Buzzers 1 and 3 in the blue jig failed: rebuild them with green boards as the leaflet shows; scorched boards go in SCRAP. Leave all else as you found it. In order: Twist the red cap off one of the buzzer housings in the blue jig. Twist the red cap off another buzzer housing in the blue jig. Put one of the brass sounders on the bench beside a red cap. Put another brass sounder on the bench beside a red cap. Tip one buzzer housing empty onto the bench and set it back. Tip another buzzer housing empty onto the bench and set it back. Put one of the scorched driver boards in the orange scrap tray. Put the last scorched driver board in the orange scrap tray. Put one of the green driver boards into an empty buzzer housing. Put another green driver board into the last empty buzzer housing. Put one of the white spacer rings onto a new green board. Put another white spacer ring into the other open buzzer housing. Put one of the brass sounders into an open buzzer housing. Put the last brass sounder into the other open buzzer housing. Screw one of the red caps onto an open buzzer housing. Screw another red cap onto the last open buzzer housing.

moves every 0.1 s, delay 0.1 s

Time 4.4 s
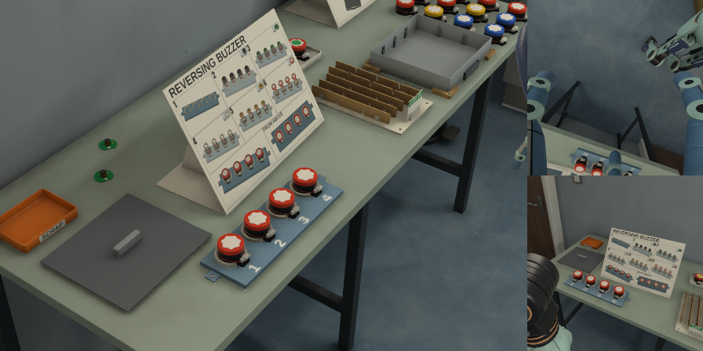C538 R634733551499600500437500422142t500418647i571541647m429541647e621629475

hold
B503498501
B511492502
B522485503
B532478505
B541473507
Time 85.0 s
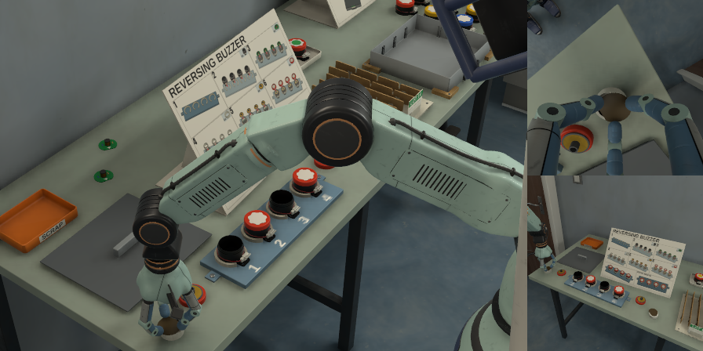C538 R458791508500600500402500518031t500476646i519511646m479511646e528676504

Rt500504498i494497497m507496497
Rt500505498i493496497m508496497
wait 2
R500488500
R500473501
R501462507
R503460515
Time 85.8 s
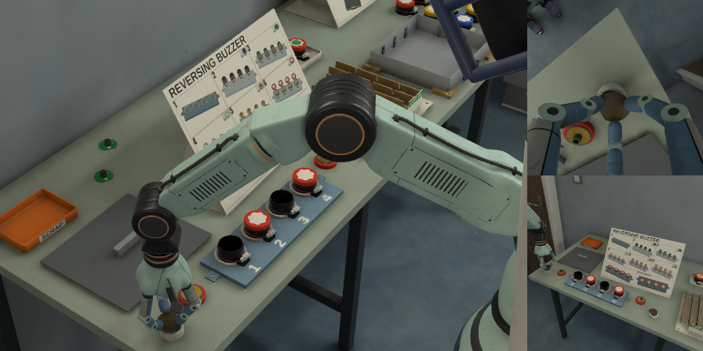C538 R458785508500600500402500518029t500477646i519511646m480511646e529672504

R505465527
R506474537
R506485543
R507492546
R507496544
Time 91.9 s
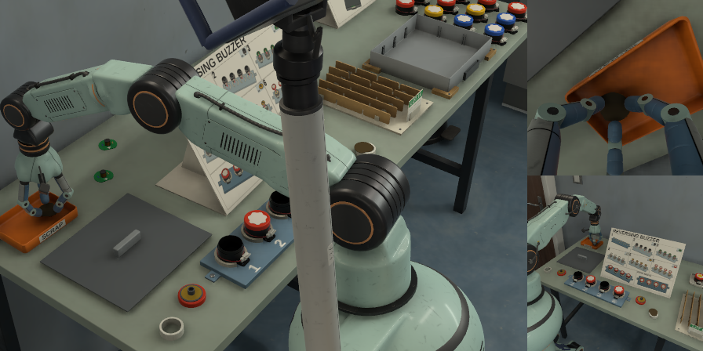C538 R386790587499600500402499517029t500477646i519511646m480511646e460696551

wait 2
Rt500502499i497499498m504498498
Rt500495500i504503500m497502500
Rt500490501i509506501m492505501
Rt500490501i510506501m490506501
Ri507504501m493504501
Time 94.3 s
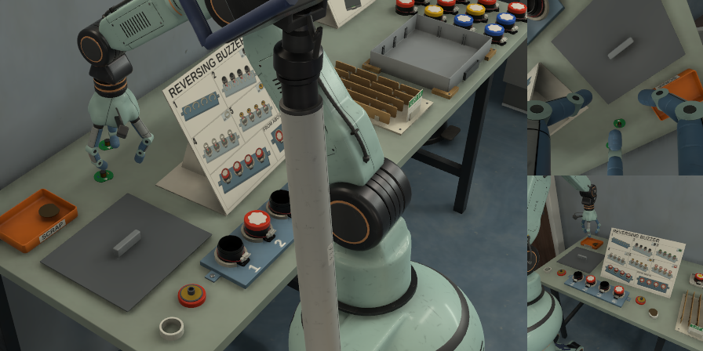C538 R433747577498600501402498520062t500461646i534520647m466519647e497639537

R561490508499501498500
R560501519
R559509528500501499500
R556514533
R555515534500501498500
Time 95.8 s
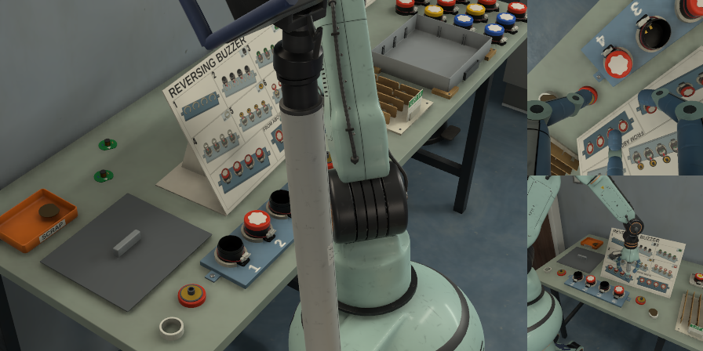C538 R524760622499600500403499525062t500461646i534520647m466519647e527638557

R555516535501501499500
R554516533501501499500
R547516529
R540518526
R527523518
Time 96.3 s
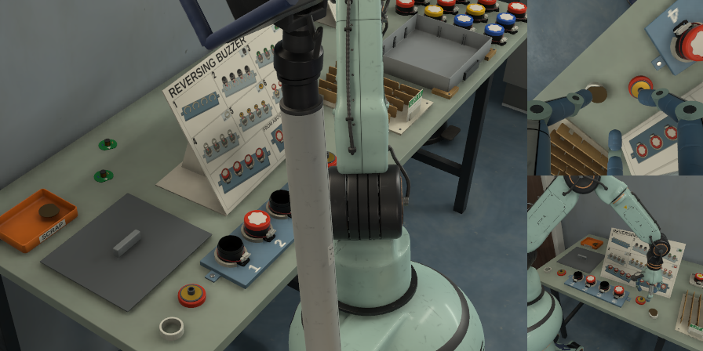C538 R552769639499600499404500526062t500461646i534520647m466519647e540650574

R515528510501501499500
R506525504
R502519502
R500510500
R500504500
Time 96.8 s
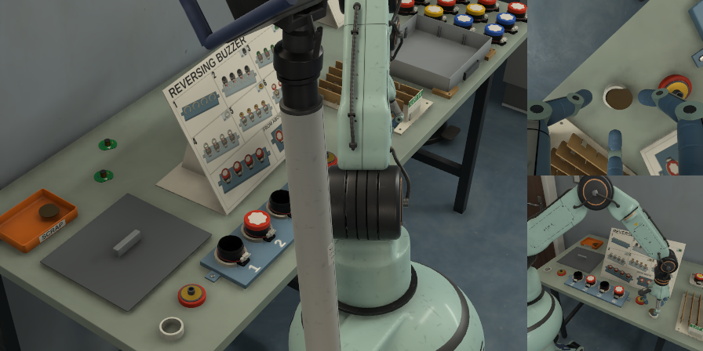C538 R560781645500600500404500527062t500461646i534520647m466519647e544659582

hold
hold
R497508502
R494515505
R494516505500501500500
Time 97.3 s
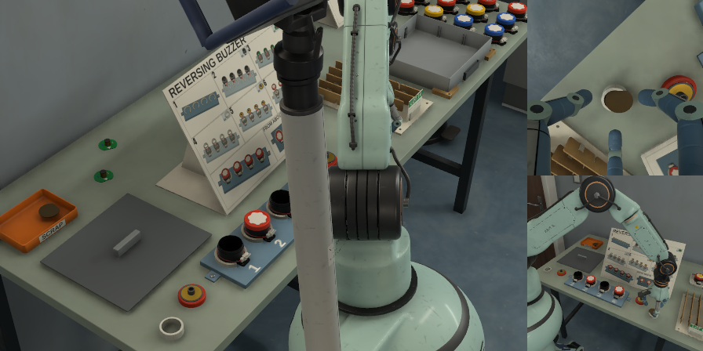C538 R559784645500600500404500527062t500461646i534520647m466519647e544660583

R496515502
R498513501
R499510500
R500505500
hold
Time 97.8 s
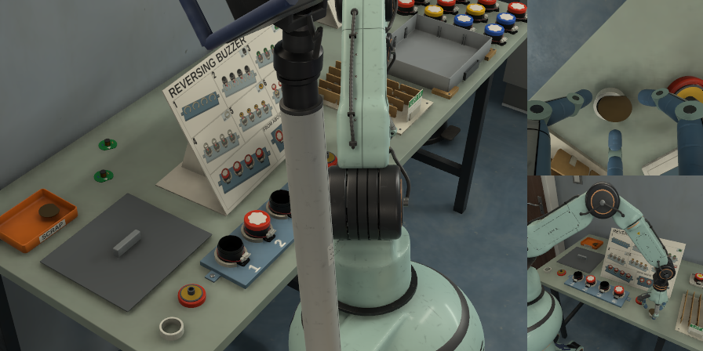C538 R558791646500600500404500528062t500461646i534520647m466519647e544665586

hold
Rt500506500i495497500m505497500
Rt500512500i490494500m511494500
R500499501t500512500i490494500m511494500
Rt500512500i490494500m511494500
R500500500t500502499i497498499m503498499
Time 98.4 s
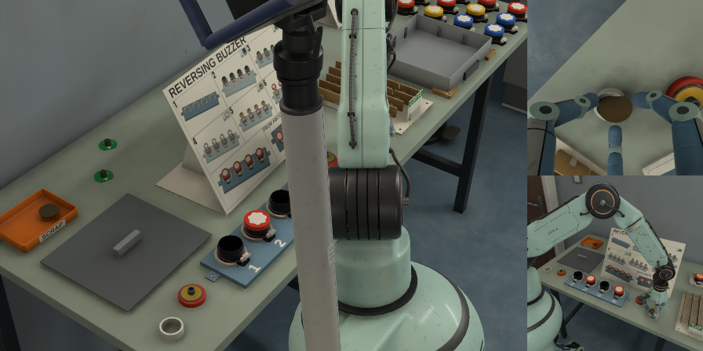C538 R558791646500600500404500528043t500471647i526515647m475515647e544666586

Rt500505498i493496497m507496497
Rt500501500i499499500m502499500
Rt500504500i496497499m505497499
Rt500506498i493496497m508495497
Rt500504499i495497498m505497498
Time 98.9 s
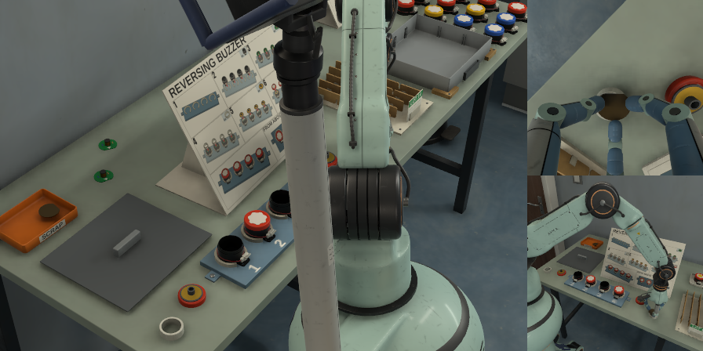C538 R558791646500600500404500528029t500477646i520511646m481511646e544665586

Rt500505498i495497498m506496497
Rt500503500i497498500m503498499
Rt500498502i503502503m496502503
Rt500498501i502501501m499501501
Rt500497501i503502502m495503502
Rt500495501i504503501m495503501
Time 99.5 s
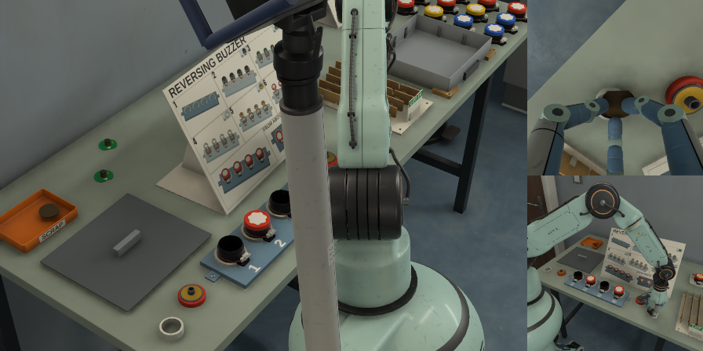C538 R558791646500600500404500528020t500482645i516509645m485508645e544665586

Rt500481501i514508501m485509501
Rt500476501i520512501m483510501
Rt500485500i519511500
Rt500496500i508505500
Ri501500500
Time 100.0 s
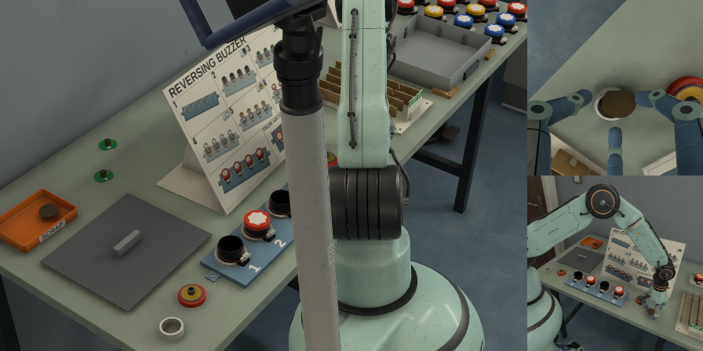C538 R558791646500600500404500528061t500459647i533519646m469518647e544666586

R500499500
R500492500t500501500i498499500
R500481500
R500477499
R500480499
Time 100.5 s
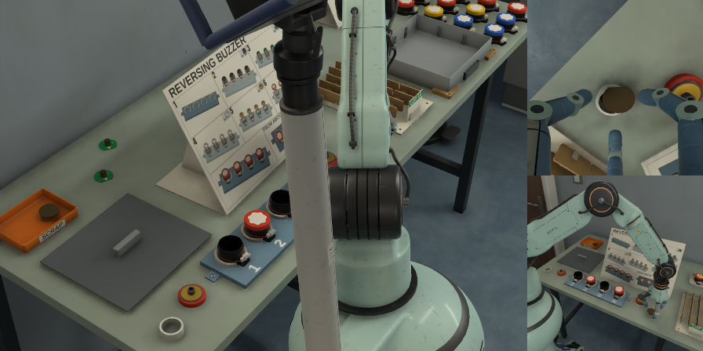C538 R558786646500600500404500528063t500461647i534520646m466520647e543662584

R500488500
hold
hold
R499510498
R498518496
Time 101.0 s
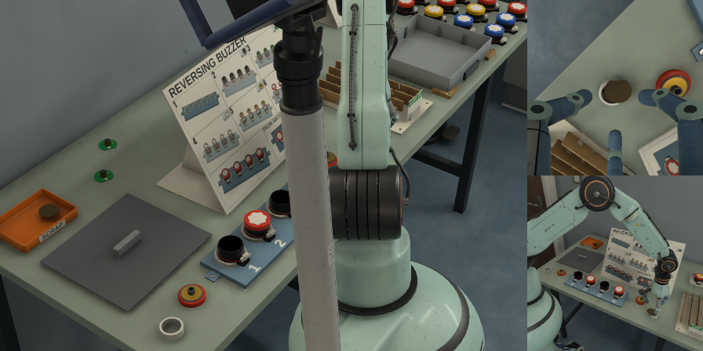C538 R558781646500600500404500528063t500461647i534520646m466520647e543660582

R498520496
R498518497
R499515498
R500510500
R500506500
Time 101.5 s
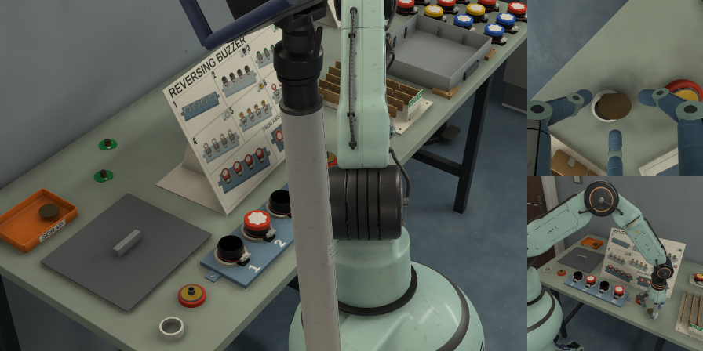C538 R557791644500600500404500528063t500461647i534520646m466520647e543665586

hold
hold
hold
Rt500512500i490494500m510494500
R500499500
Rt500513500i490494500m511494500
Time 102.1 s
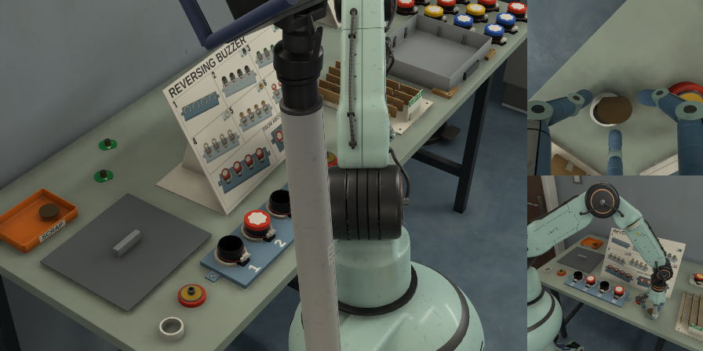C538 R557792644500600500404500528058t500464647i532519646m468519647e543665586

Rt500506500i490494500m509494500
Rt500502499i499499499m502498499
R500501500t500504497i496498497m506496496
Rt500505497
Rt500507498i494497498m507495497
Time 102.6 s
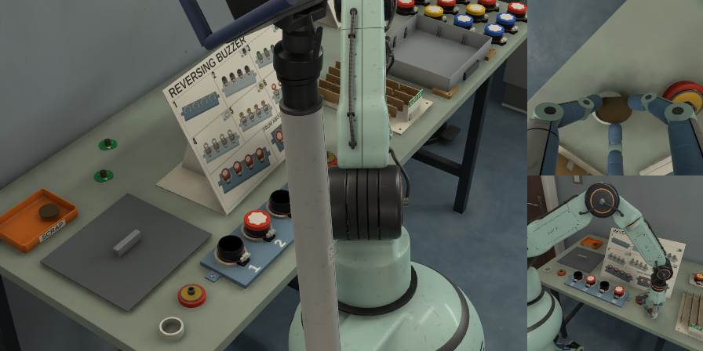C538 R557792645500600500404500528036t500475646i522513645m477513646e543665586

Rm508495498
Rt500507499i494497499
Rt500508498i494497499m509494497
hold
hold
hold
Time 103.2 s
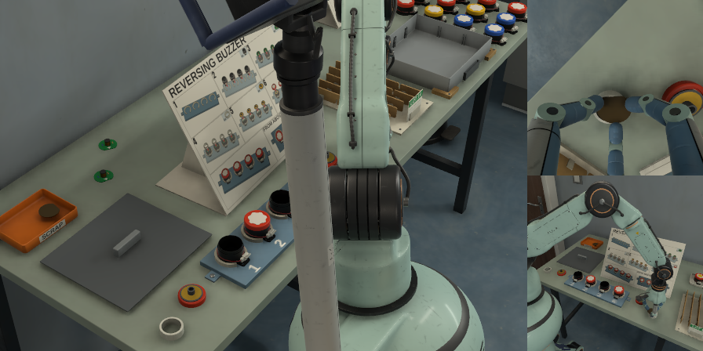C538 R557791645500600500404500528033t500476646i519511645m478514646e543665586

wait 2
R500486500
R498469499
R493454494t500505498i496497498m507495497
R485449487
R472456477
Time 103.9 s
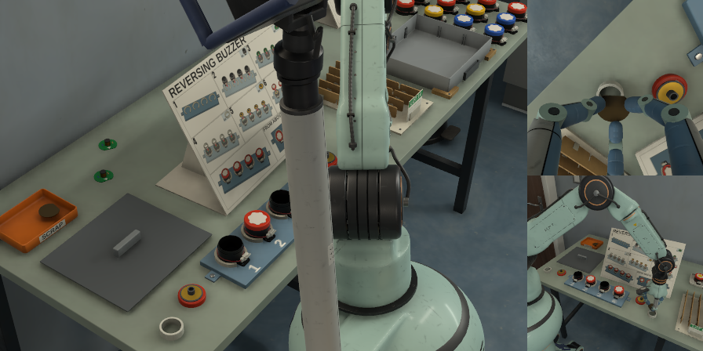C538 R556780644500600501404500528029t500478646i518511645m480513646e542657580

R460470467
R452482462499500501500
R449490460
R448493459
R449493459
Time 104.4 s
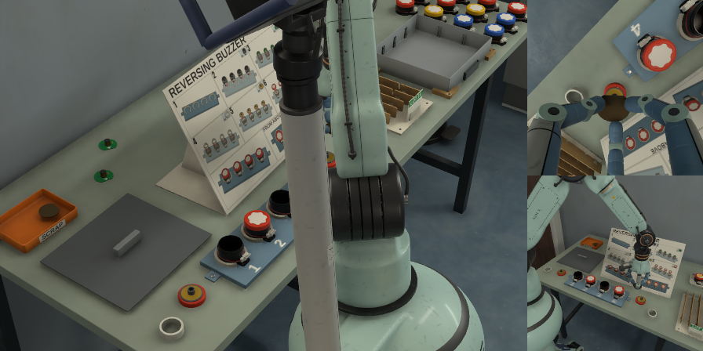C538 R535764626500600501404500528029t500478646i519511645m480513646e531641562

R448493458
R448494458
R448494458
R449493459
R449494460
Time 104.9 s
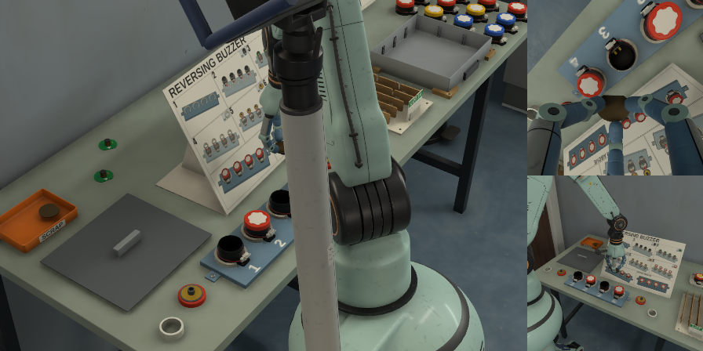C538 R504760601501600501404500528029t500478646i519511645m480513646e520632542

R447494460
R444496465
R440498471
R438501480
R436503488
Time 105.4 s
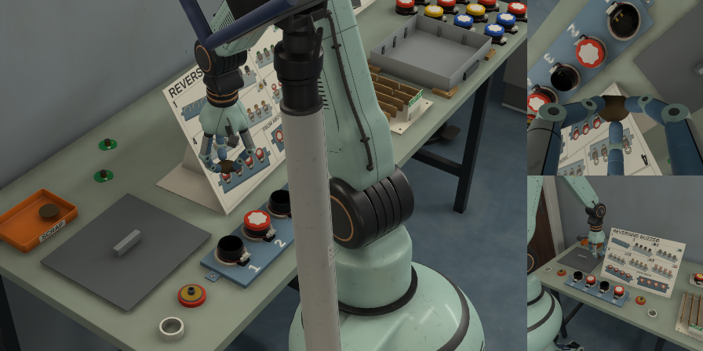C538 R474758582501600500404501528029t500478646i519511645m480513646e511632536

R433506494
R434507497
R433508498
R433508499
R432508499
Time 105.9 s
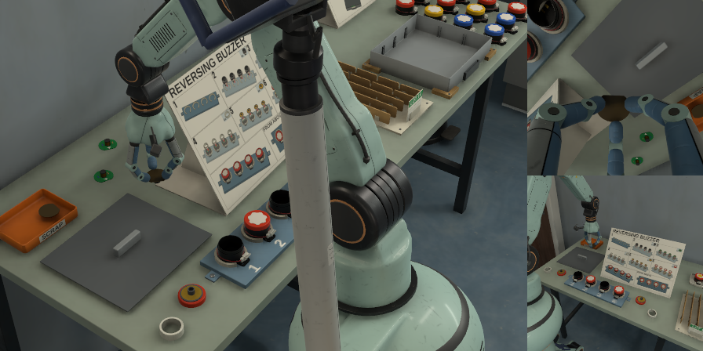C538 R439761579501600499404501528029t500478646i519511645m480513646e492644541

R432508499
R432508499
R433508499
R434508499
R436508499501500502500
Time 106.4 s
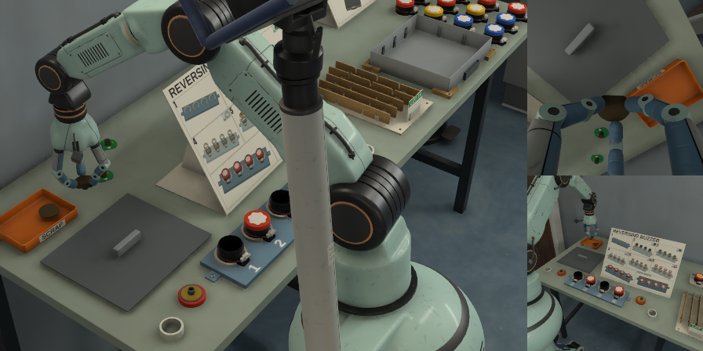C538 R407764578501600499404501528029t500478646i519511645m480513646e475660544

R443510499501500503500
R452513499502500504500
R468521499502500505500
R483528500502500505500
R493526500
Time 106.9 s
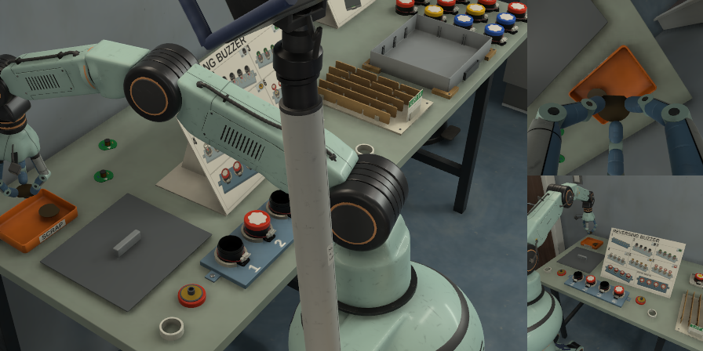C538 R379771577497600501404497528029t500478646i519511645m480513646e460686544

R498520500
R499511500500500501500
hold
hold
hold
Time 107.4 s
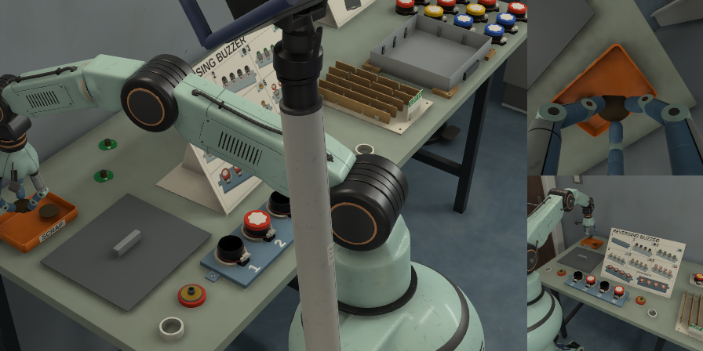C538 R378779577494600502404494528029t500478646i519511645m480513646e458690544

R501510501
R501519501
R501521500
R500518500
R500515500
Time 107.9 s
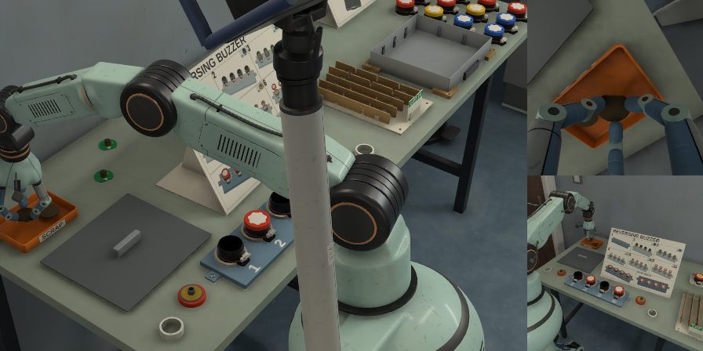C538 R378787577494600502404494528029t500478646i519511645m480513646e457694545

R500511500
R500505500
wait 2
Rt500505498
Rt500501499i499499499m503497498
Rt500494500i505503500m496501500
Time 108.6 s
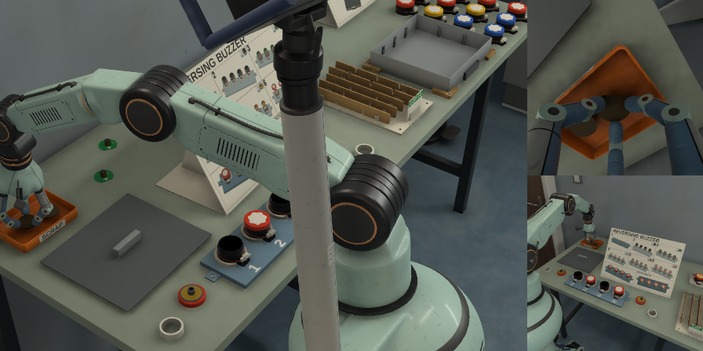C538 R378790577494600502404494528029t500478646i519511645m480513646e457696545

Rt500490501i509506501m492504501
Rt500490501i509506502m491505502
hold
Rt500498500
hold
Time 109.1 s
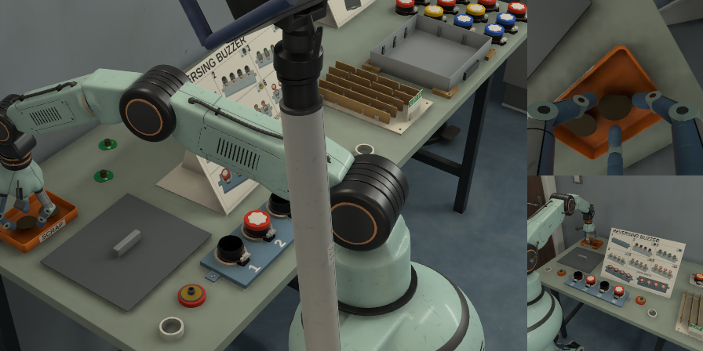C538 R378790577494600502404494528049t500467647i528516647m473516647e457696545

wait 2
R500498500
R500489500
R500480500
R500478500
R500481500
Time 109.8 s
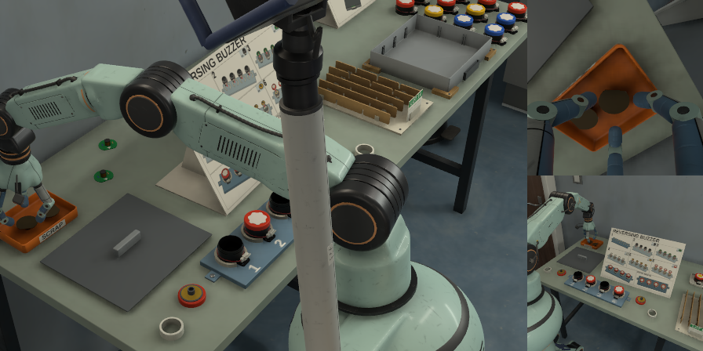C538 R378785577494600502404493528050t500467647i528517647m472517647e458693545

R500488500
hold
hold
R500499500
R499492501e499492500
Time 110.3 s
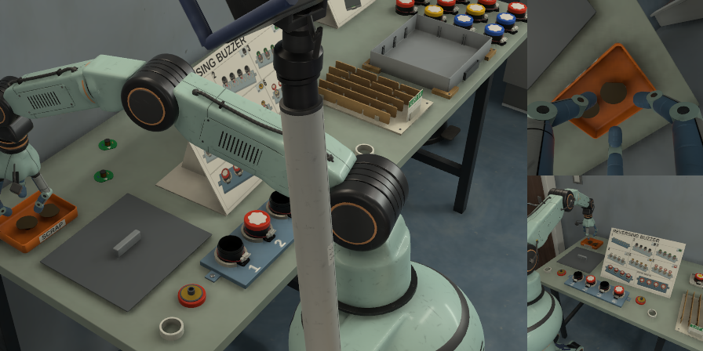C538 R378780577494600502404494528050t500467647i528517647m472517647e458690544

R498483502501500500500e497480501
R497477502e496469502
R498483501e496468502
R501490499e496475502
R504501497
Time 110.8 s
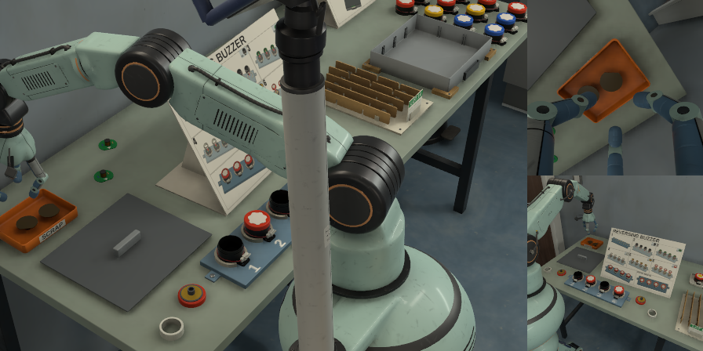C538 R377770578494600503404493528050t500467647i528517647m472517647e457679545

R504504497499500499500
hold
R500497500
hold
Ri501500500m499500500
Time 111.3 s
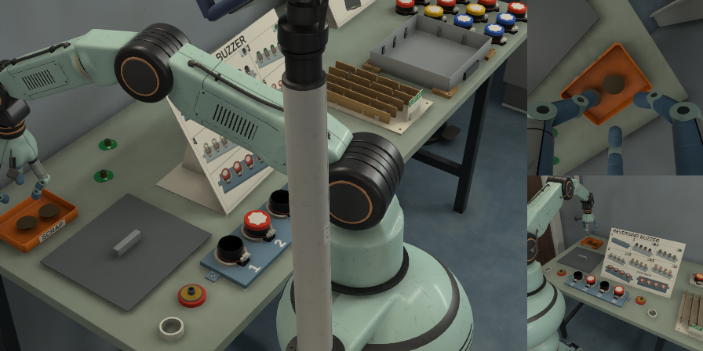C538 R378771577494600502404494528050t500467647i528517647m472517647e457676545

Rt500492503i508504502m492504502
Rt500479504i522512504m478512504
Rt500464502i534520501m466520501
Rt500461497i534520497m466520497
hold
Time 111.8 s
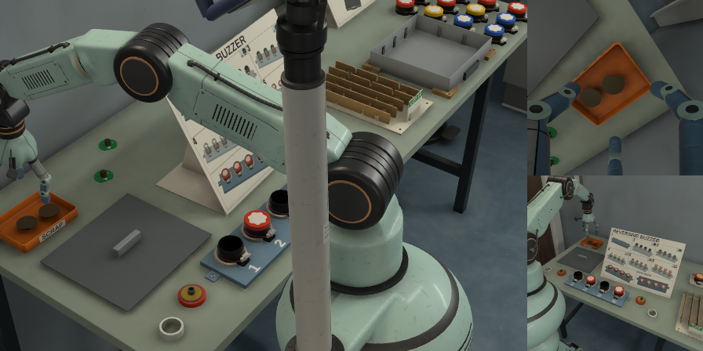C538 R378771577495600502404494528110t500438651i555532651m445532651e457676545

Rt500486497
hold
hold
hold
R504492507t500508500i494496500m506497500
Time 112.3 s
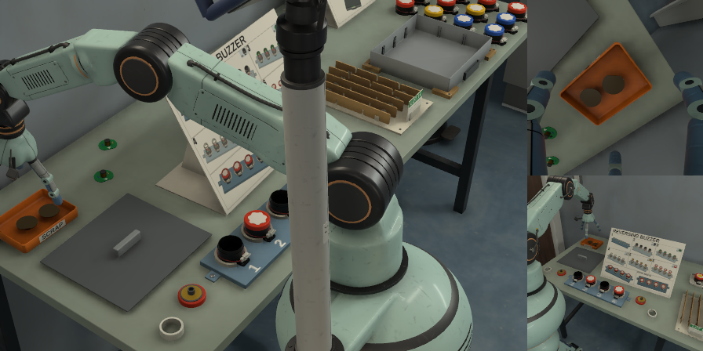C538 R378771577495600502404494528142t500417647i570541647m429541647e457676545

R510485515500499499500t500513500i490494500m510494500
R519489526499498497500i490494500m510494500
R527499536498497496500t500509499i491495499m509495499
R530503542498496497500t500506500i490494500m509495500
R530503543499495498500t500505500i490494500m510494500
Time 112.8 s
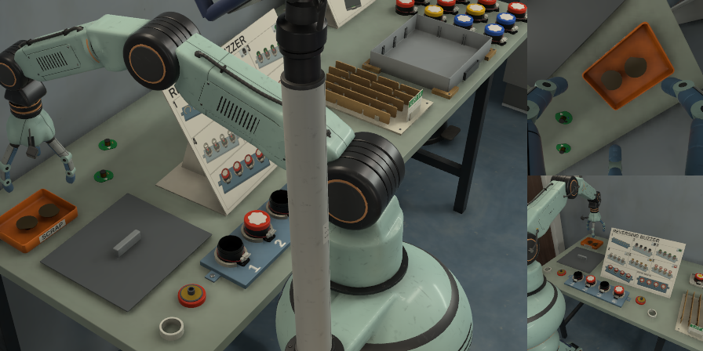C538 R387768590498600500403498524117t500433647i557533647m443533647e460674551

R530503541500494498500t500506500i489494500m510494500
R530503540500494499500t500507500i490494500m510494500
R531503542500494499500t500508500i490494500m510494500
R530504540500495500500t500508500i490494497m510494498
R526512535501496500500t500509500i490494493m510494494
